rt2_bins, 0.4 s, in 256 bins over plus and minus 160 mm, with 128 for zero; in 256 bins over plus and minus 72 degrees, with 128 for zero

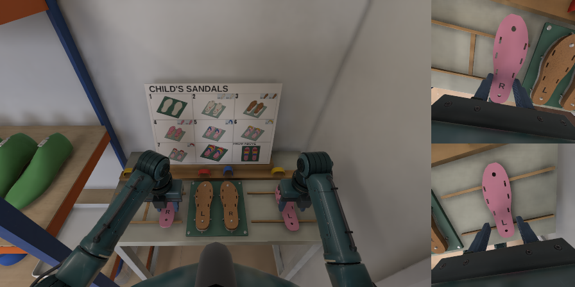R 437 -238 50, 3 -1 -100, 0 -100 1, 56. L 435 149 50, 3 0 -100, 1 -100 0, 43. Base. Head 0 43. Camera 112 0 625, 73 0 -68, 0 -100 0

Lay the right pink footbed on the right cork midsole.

0 128 128 128 128 128 128 126 129 52 130 128 128 128 170 128 128 128 128 128
